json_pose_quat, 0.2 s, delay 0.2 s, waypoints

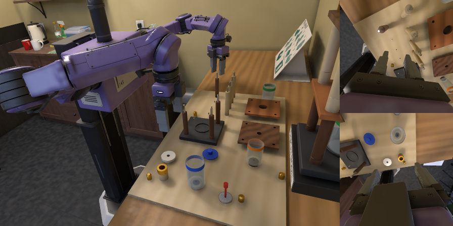R 447 -268 263, 0 0 -100, 0 -100 0, 94. L 463 256 195, 0 -1 -100, 85 -53 0, 42. Base. Camera 696 -769 627, -38 76 -53, 92 39 -10
{"right": {"position": [0.447, -0.268, 0.263], "rotation": [0.001, -1.000, -0.001, 0.000], "gripper": 0.094}, "left": {"position": [0.463, 0.256, 0.195], "rotation": [0.003, 0.874, 0.486, -0.003], "gripper": 0.042}, "base": [0.000, 0.000, 0.000]}

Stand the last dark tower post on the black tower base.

{"right": {"position": [0.446, -0.269, 0.263], "rotation": [0.000, -1.000, -0.001, 0.000]}, "left": {"position": [0.448, 0.322, 0.183], "rotation": [0.000, 0.633, 0.774, -0.002]}}
